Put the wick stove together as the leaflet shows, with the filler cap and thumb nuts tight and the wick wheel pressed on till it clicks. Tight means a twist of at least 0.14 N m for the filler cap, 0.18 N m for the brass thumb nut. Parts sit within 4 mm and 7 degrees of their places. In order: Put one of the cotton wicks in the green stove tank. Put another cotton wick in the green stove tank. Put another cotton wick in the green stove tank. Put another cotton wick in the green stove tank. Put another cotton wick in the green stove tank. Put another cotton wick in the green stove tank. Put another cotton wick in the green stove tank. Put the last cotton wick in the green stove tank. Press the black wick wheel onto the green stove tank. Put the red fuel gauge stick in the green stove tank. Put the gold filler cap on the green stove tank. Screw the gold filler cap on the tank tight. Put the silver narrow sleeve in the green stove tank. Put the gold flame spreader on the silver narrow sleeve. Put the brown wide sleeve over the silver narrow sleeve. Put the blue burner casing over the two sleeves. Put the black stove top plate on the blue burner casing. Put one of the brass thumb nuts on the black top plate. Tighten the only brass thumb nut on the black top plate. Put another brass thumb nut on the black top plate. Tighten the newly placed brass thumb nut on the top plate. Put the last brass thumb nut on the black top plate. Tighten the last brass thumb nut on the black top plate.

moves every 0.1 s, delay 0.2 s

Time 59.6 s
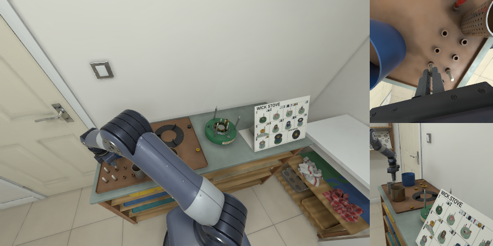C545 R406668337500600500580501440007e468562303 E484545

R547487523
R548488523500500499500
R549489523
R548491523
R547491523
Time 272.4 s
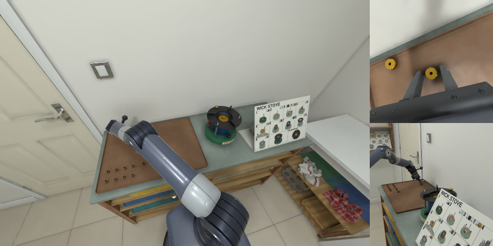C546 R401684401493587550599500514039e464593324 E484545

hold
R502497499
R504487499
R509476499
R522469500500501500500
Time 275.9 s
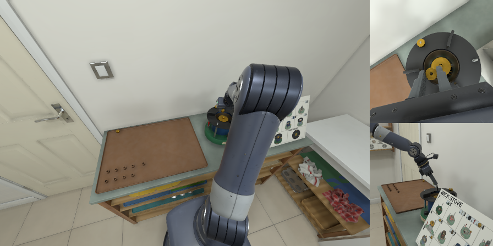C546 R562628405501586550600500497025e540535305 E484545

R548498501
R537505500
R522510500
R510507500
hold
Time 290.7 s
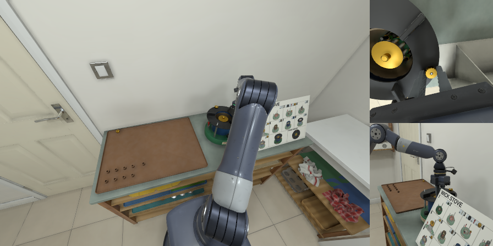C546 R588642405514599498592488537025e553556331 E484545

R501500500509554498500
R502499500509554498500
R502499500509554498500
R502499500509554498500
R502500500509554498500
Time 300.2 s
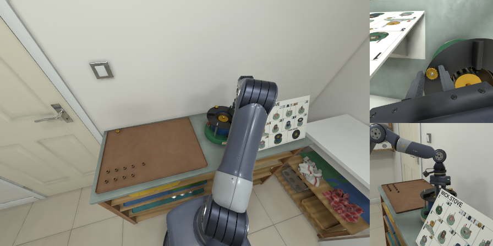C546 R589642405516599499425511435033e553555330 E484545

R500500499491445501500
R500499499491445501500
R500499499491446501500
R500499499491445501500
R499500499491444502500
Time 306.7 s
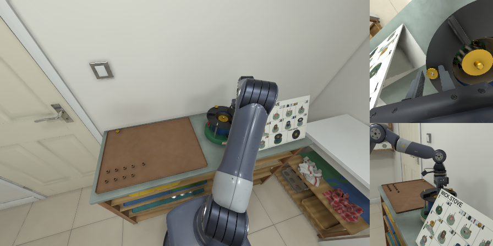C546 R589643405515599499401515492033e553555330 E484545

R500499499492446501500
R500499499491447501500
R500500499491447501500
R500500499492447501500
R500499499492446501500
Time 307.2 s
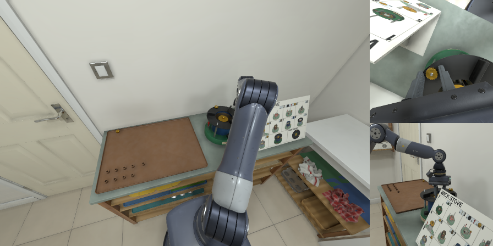C546 R589643405515599499455506411033e553555330 E484545

R500499499492446501500
R500499499492447501500
R500499499491447501500
R500499499491447501500
R499500500492447501500
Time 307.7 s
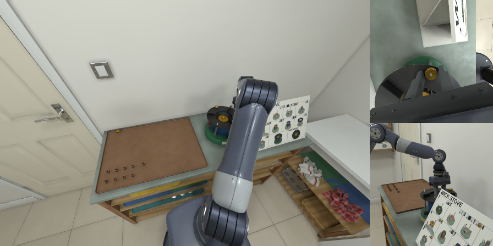C546 R589643405515599499559490420033e553555330 E484545

R499499499492446501500
R500499499491447501500
R500499499491446501500
R500500499492450501500
R500499499496470500500
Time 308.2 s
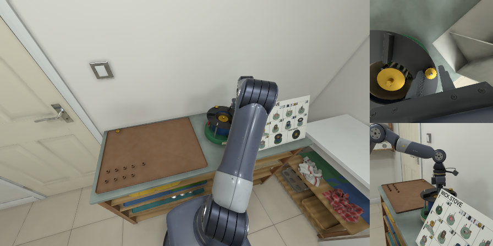C546 R589643405515599499598485510033e553555330 E484545

R500499499499489500500
hold
hold
R500500499500504500467
R500499499501510500500
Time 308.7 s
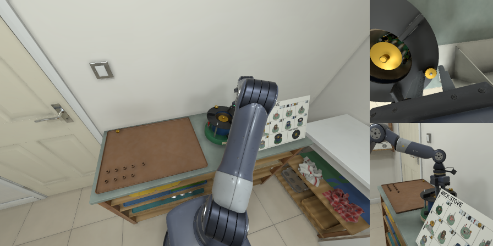C546 R589643405516599499588487546033e553555330 E484545

R500499499504527499500
R501499500508544499500
R501499500509552498500
R501499500509554498500
R502499500509555498500
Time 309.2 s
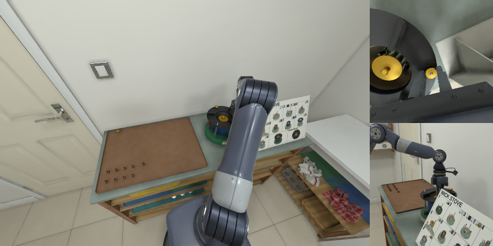C546 R588643404515599499599485499025e553555330 E484545

R502499500509555498500
R502498500509555498500
R502498500509555498500
R502499500509554498500
R502499499509555498500
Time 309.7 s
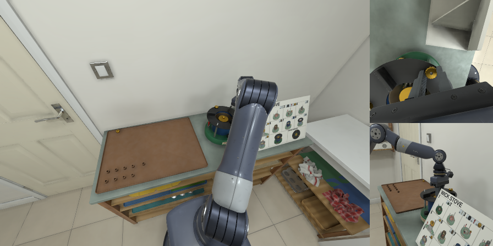C546 R588643405515599499558490419025e553555330 E484545

R502499499509555498500
R502499499509555498500
R502499499509555498500
R502499499509550498500
R502499499507533498500
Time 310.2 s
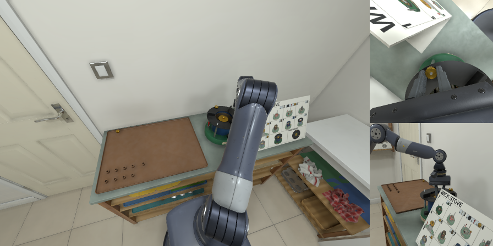C546 R588643405515599498454505412025e553556331 E484545

R502499499503513499500
hold
hold
R501500499501501499515
R501500499501501499508
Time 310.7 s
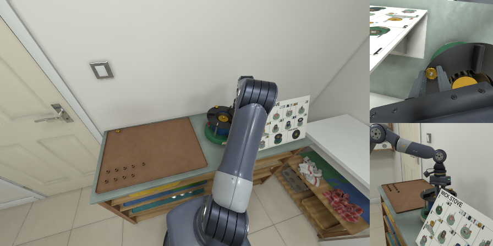C546 R588643405515599498424510436025e553555331 E484545

hold
hold
R500498500
R500493499
R500487499
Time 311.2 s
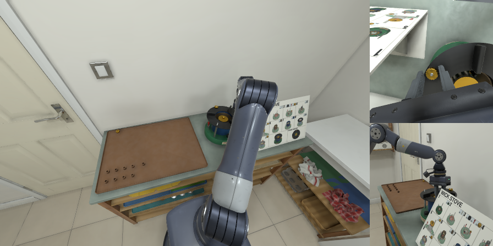C546 R588643405516599499423511437033e553555330 E484545

R500482499
R500483499
R500489499
R500495499
hold
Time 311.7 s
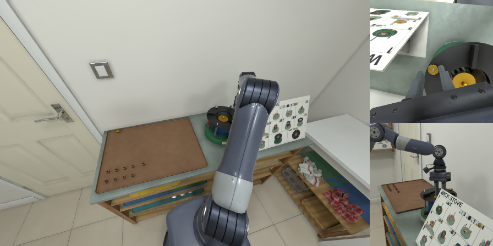C546 R589636405516599499423511437033e552554329 E484545

hold
R492492500500497500506
R482485501499494500500
R468486502498490499500
R458492504498485498500
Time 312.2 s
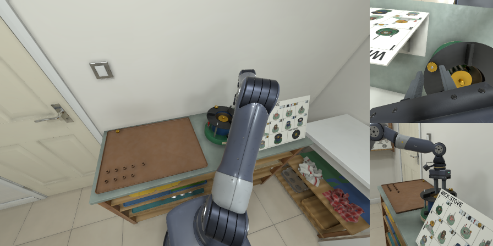C546 R586633405516599499425511435039e552553328 E484545

R453497503497482498500
R454501503497482498500
R455503504498482498500
R457504504498482498500
R458505503498482497500
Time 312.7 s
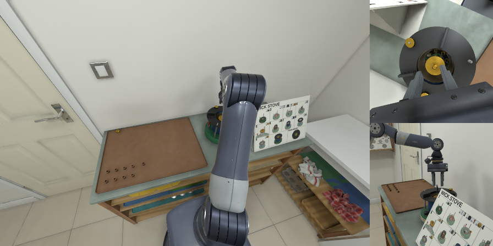C546 R561631407520598500451510413039e539549327 E484545

R460506503498482497500
R461506503498482497500
R462506504498482498500
R461507504499482498500
R463507504499482497500
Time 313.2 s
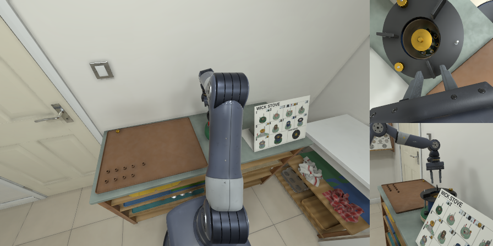C546 R541634409525597504480509402039e530549327 E484545

R464507503499482497500
R464507503500482497500
R464507504500482497500
R464507504500482497500
R464507504500482497500
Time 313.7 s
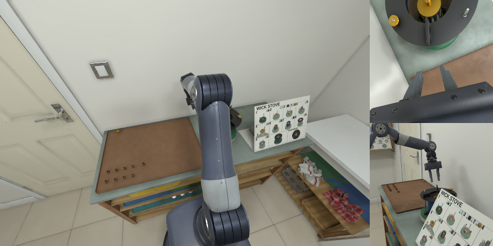C546 R518639412528595512518507402039e518551328 E484545

R465507503500482497500
R465507504501482497500
R465507504501482497500
R464508504501482497500
R464508505502482497500
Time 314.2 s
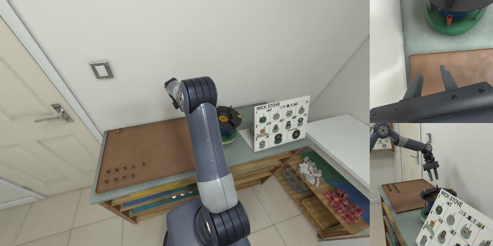C546 R501643414529593521548505412039e511553329 E484545

R464508505502482498500
R464508504502482498500
R463509504502481497500
R464509504502482497500
R463509504503482498500
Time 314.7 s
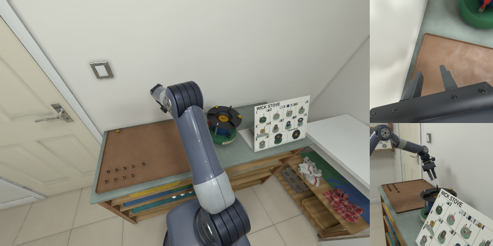C546 R478648417524591535577504437039e499558329 E484545

R462509504503481498500
R462509504503482498500
R460510505503482499500
R460510504503482499500
R460511504503482499500
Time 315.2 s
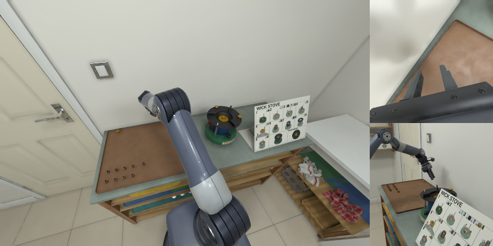C546 R459653419515588545593502464039e492563329 E484545

R458511504503481499500
R458512504503482499500
R457513504504482500500
R455515504504482500500
R455517504503482500500
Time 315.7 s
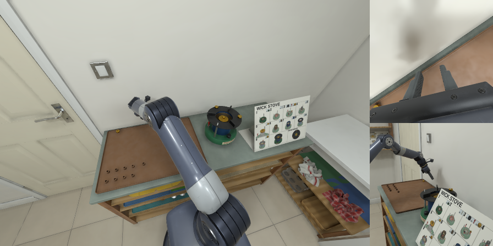C546 R436660422501585552600501497039e483572331 E484545

R457519504503483500500
R467521503503488501500
R479521501502493501500
R491512500
hold
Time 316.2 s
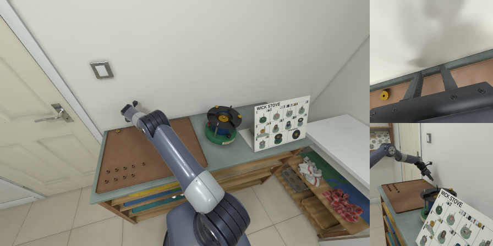C546 R413672424486582555597500526039e474590333 E484545

hold
hold
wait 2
R502498500
hold
hold
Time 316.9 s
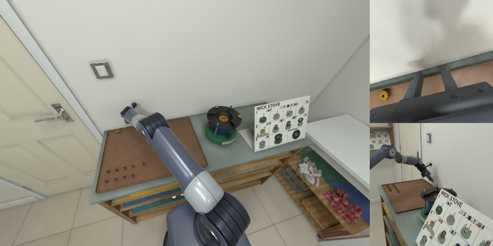C546 R413673424485582555596500526039e473591333 E484545

hold
B500504500
B498515500
R501499499 B496530500
B494544500
B494553500
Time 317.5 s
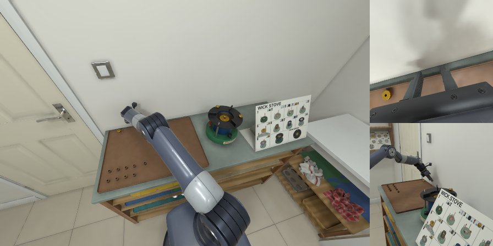C546 R412673424485582555596500526039e474591333 E484545

B494555500
B494551500
B494543500
B496531500
B498516500
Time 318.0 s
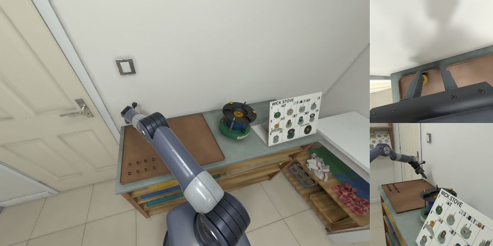C546 R413673424485582556596500526039e476591334 E484545

hold
hold
R500499499
hold
hold
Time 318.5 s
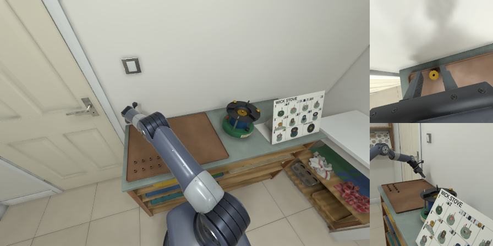C546 R413673424485582555597500526039e474591333 E484545

hold
R502510499
R502521499
R502525499
R502519499
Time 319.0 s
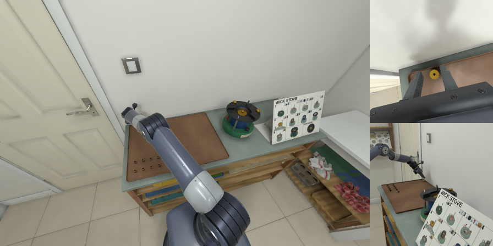C546 R413678424485582555597500526039e473594334 E484545

R502511499
R501502499
hold
hold
R501499500500500500461
hold
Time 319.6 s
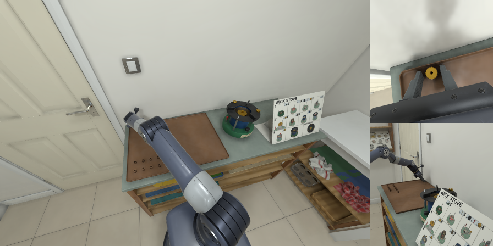C546 R413683424485582556597500526039e472597334 E484545

hold
hold
hold
hold
R502497499
R505488498
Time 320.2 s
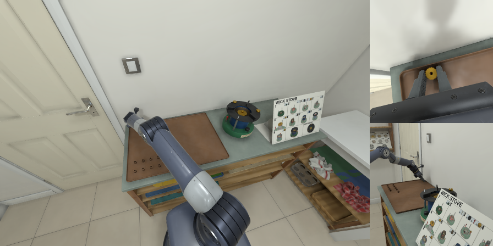C546 R413684424485582555597500526025e472597335 E484545

R511478498
R525473497
R539473495
R547474494500501500500
R549477494
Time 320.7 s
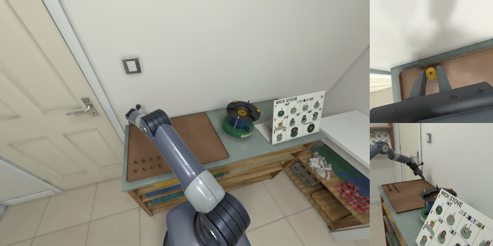C546 R424673423485582556596500526025e479582333 E484545

R550479494499501500500
R551479493499502500500
R551480493
R552481493
R552482493500501500500
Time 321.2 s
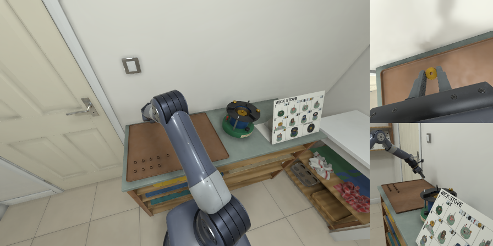C546 R450662420486582556597500524025e494562330 E484545

R552482494500502500500
R552482493
R552482493
R552482493500501500500
R552483493500502500500
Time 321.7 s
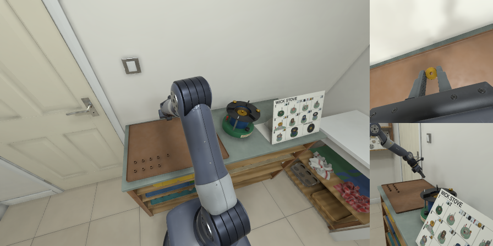C546 R475654417487582556597500522025e506551325 E484545

R551484493
R552484494499501500500
R552484494499502500500
R552484493
R552484493
